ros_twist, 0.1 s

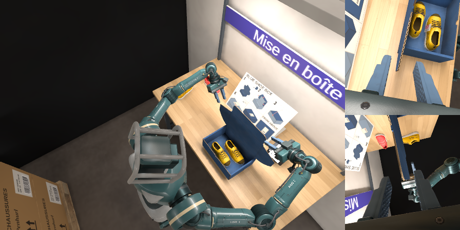R 576 -149 384, -1 87 -49, -100 -1 0, 34. L 570 229 311, 3 -58 -81, -100 -3 -1, 34. Base. Camera 27 -309 1352, 19 49 -85, 86 -50 -10

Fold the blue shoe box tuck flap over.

right_twist: {linear: {x: 0.001, y: 0.029, z: -0.019}, angular: {x: 0.00, y: 0.00, z: 0.00}}
right_gripper: {position: 0.034}
left_twist: {linear: {x: 0.000, y: 0.000, z: 0.000}, angular: {x: 0.00, y: 0.00, z: 0.00}}
left_gripper: {position: 0.034}
cmd_vel: {linear: {x: 0.000, y: 0.000}, angular: {z: 0.00}}
